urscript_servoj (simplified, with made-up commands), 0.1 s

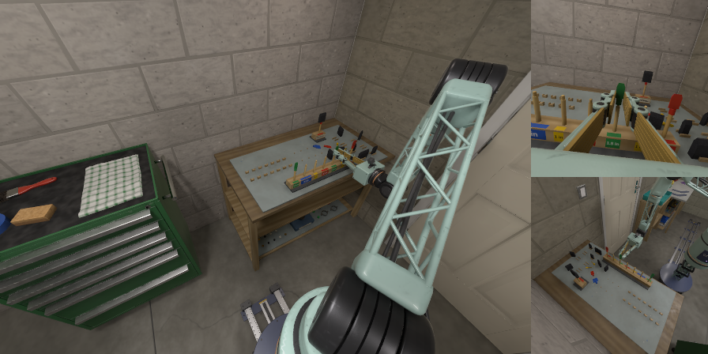R joints 66 68 109 -66 -84 3, 654 -629 163, 100 1 -8, 1 -100 0, 19. Torso joints 187. Base. Camera 52 171 860, 63 -34 -70, -48 -88 0
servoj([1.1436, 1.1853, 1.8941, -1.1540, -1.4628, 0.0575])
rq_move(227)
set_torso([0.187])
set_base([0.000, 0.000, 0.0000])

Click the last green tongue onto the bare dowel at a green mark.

servoj([1.1436, 1.1979, 1.8871, -1.1535, -1.4662, 0.0527])
rq_move(255)
